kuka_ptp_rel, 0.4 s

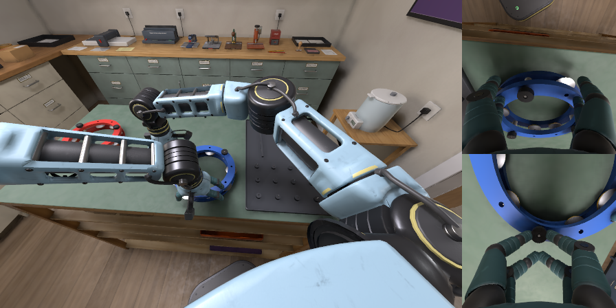R joints 97 6 -103 64 -78 82 80, 535 -3 55, 0 0 -100, -91 41 0, 17, tips 18 -16 131, 19 17 130, -19 5 127, -19 -5 127. L joints 118 7 -115 113 -84 57 167, 368 -50 48, 20 -9 -98, 43 90 0, 112, tips 19 66 131, 19 -66 131, -19 -66 131, -19 66 132. Torso joints 677. Base. Head -26 49. Camera 121 -35 494, 59 -29 -76, -44 -90 0

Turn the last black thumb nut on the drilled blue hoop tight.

R: PTP_REL {A1 0.19, A2 -0.26, A3 -0.59, A4 -1.33, A5 0.65, A6 -0.21, A7 14.12}
R: GRIP(1.6)
